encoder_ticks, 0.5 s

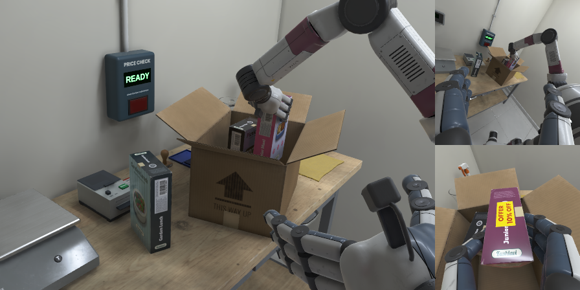R joints 146 26 -33 94 109 63 40, 311 -733 331, -47 -70 -53, -82 57 -2, 52, tips 0 -36 145, 23 34 146, 0 34 146, -23 34 147. L joints 137 52 44 111 28 -46 11, 459 72 487, -1 -99 -11, -92 -3 40, 126, tips 0 76 145, 23 -74 147, 0 -74 147, -23 -74 147. Torso joints 339. Camera 651 402 708, -14 -91 -40, -99 13 7
3713,2345,1669,3115,3290,2765,2504,52,0,-36,145,23,34,146,0,34,146,-23,34,147,3609,2645,2553,3307,2363,1520,2174,126,0,76,145,23,-74,147,0,-74,147,-23,-74,147,339

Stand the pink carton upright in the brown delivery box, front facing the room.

3563,2465,1690,3008,3289,2740,2569,38,0,-20,141,23,25,145,0,25,145,-23,25,145,3609,2646,2553,3306,2362,1519,2174,126,0,76,145,23,-74,147,0,-74,147,-23,-74,147,339
